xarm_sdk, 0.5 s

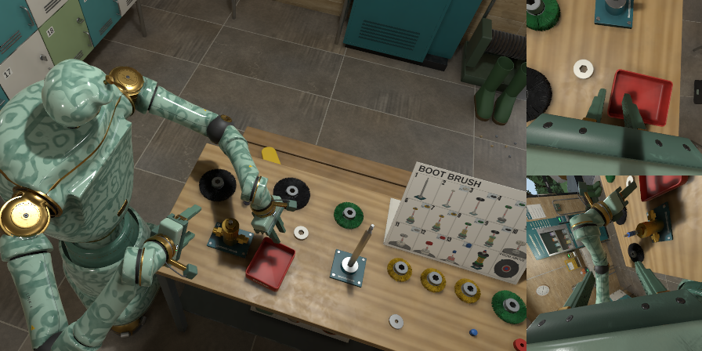R 467 -98 1075, 15 86 -49, -7 -49 -87, 72. L 666 52 868, 43 -6 -90, -14 -99 -1, 30. Base. Camera 735 -535 1994, -13 56 -82, 95 31 6
right.set_servo_cartesian([466.5, -98.2, 1075.3, -119.5, -0.6, -9.6])
right.set_gripper_position(556)
left.set_servo_cartesian([666.2, 51.9, 868.5, -179.5, -26.0, -8.3])
left.set_gripper_position(232)
base.move(0.0, 0.0, 0.0)

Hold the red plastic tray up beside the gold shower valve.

right.set_servo_cartesian([466.8, -98.3, 1074.6, -119.6, -0.4, -9.6])
left.set_servo_cartesian([669.8, 51.7, 853.8, -179.5, -25.8, -8.4])
base.move(-0.1, -0.1, 0.0)
